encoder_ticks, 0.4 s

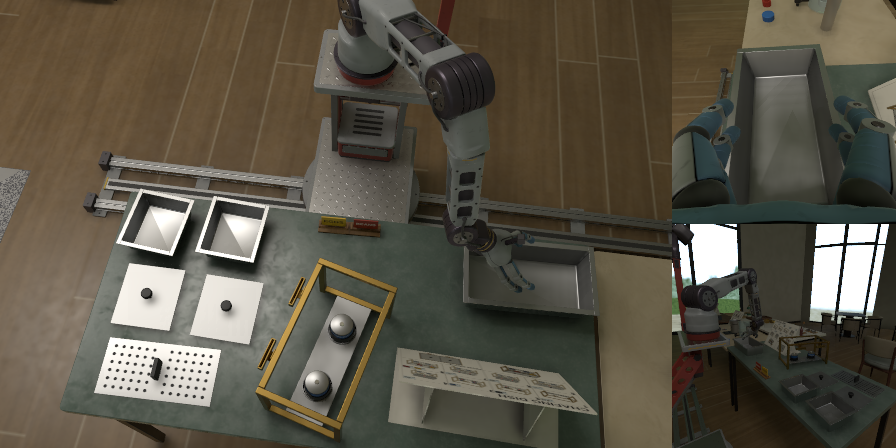R joints -31 65 101 -70 -43 108, 574 468 148, 1 76 -65, 100 -1 0, 112, tips 18 -64 147, 18 64 147, -18 64 147, -18 -64 147. Torso joints 621. Base. Camera 1267 83 1607, -45 -7 -89, -14 99 0
1692,2786,3194,1247,1555,3274,112,18,-64,147,18,64,147,-18,64,147,-18,-64,147,621,0,0,2048

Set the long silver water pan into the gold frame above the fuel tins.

1683,2816,3155,1228,1547,3286,112,18,-64,147,18,64,147,-18,64,147,-18,-64,147,621,0,0,2048
